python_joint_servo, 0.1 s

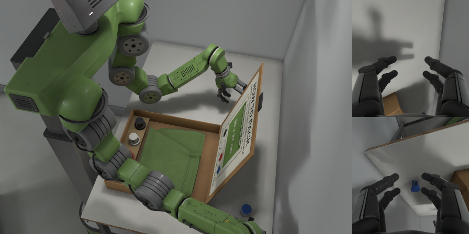R joints 19 15 52 41 153 139 -52, 589 -265 79, 9 41 -91, -98 22 0, 47, tips 19 -31 146, 18 32 146, -18 32 147, -18 -32 146. L joints 21 -21 45 104 146 126 -68, 484 307 91, 47 0 -88, 88 -11 47, 59, tips 19 38 147, 18 -37 146, -18 -37 147, -18 37 147. Torso joints 646. Base. Camera 445 -674 1220, -14 58 -80, 97 23 0
right.servo_j([0.337, 0.256, 0.899, 0.711, 2.670, 2.419, -0.899])
right.gripper.move(0.047)
right.move_thumb(0.019, -0.031, 0.146)
right.move_index(0.018, 0.032, 0.146)
right.move_middle(-0.018, 0.032, 0.147)
right.move_ring(-0.018, -0.032, 0.146)
left.servo_j([0.373, -0.362, 0.780, 1.811, 2.540, 2.207, -1.189])
left.gripper.move(0.059)
left.move_thumb(0.019, 0.038, 0.147)
left.move_index(0.018, -0.037, 0.146)
left.move_middle(-0.018, -0.037, 0.147)
left.move_ring(-0.018, 0.037, 0.147)
torso.move(0.646)
base.move(0.000, 0.000, 0.000)

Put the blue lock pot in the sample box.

right.servo_j([0.321, 0.243, 0.902, 0.727, 2.674, 2.415, -0.879])
right.move_middle(-0.018, 0.032, 0.146)
left.gripper.move(0.058)
left.move_middle(-0.018, -0.038, 0.147)
